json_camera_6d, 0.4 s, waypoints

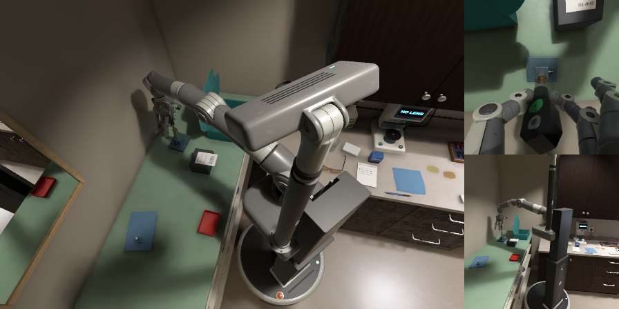R -338 -185 1431, 7 53 85, -39 80 -47, 22, tips 0 -25 175, 30 94 176, 0 21 177, -30 95 176. Base. Camera 2153, -7 -53 -85
{"arm": {"position": [-0.338, -0.185, 1.431], "rotation": [0.919, 0.297, -0.258, -0.388, 0.796, -0.465], "gripper": 0.022, "thumb": [0.000, -0.025, 0.175], "index": [0.030, 0.094, 0.176], "middle": [0.000, 0.021, 0.177], "ring": [-0.030, 0.095, 0.176]}, "base": [0.000, 0.000, 0.000]}

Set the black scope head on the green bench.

{"arm": {"position": [-0.345, -0.145, 1.394], "rotation": [0.882, 0.376, -0.284, -0.468, 0.766, -0.440], "gripper": 0.008, "thumb": [0.000, -0.006, 0.168], "index": [0.030, 0.094, 0.177], "middle": [0.000, -0.007, 0.165], "ring": [-0.030, 0.095, 0.177]}, "base": [0.000, 0.000, 0.000]}
